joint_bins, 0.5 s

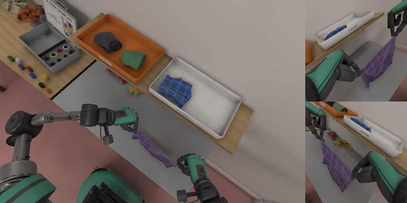R joints 141 70 -121 125 100 -44 34, 462 -127 291, -4 32 -95, 90 43 11, 0, tips 15 41 125, 17 51 125, 6 45 63, -10 43 56, -22 42 51. L joints 62 56 -34 127 74 -76 42, 458 105 289, -3 -33 -94, -92 38 -11, 0, tips 16 -39 125, 17 -52 126, 6 -45 63, -10 -43 56, -22 -42 51. Torso joints 221. Base. Camera 322 3 978, 38 15 -91, 58 -81 11

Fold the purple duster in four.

110 133 119 135 98 150 136 0 128 128 128 128 128 128 128 128 128 128 128 128 128 128 128 102 138 125 132 116 155 115 0 128 128 128 128 128 128 128 128 128 128 128 128 128 128 128 128 128 128 128
